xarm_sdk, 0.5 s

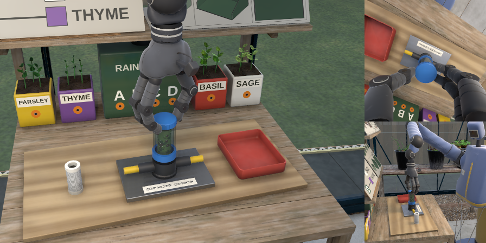R 661 103 169, 0 1 -100, -26 97 1, 41, tips 0 -32 176, 15 31 178, -15 32 178. Camera -59 382 648, 77 -34 -54, -39 -92 3
arm.set_servo_cartesian([660.7, 103.4, 168.7, 179.5, 0.0, -164.8])
arm.set_gripper_position(231)
arm.move_thumb(0.0, -32.4, 176.4)
arm.move_index(15.2, 31.3, 177.6)
arm.move_middle(-15.2, 31.6, 177.8)

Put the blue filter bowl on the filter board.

arm.set_servo_cartesian([662.9, 104.3, 170.8, 179.8, 0.4, -108.2])
arm.set_gripper_position(149)
arm.move_thumb(0.0, -10.4, 169.1)
arm.move_index(15.2, 14.9, 173.1)
arm.move_middle(-15.2, 15.6, 173.5)
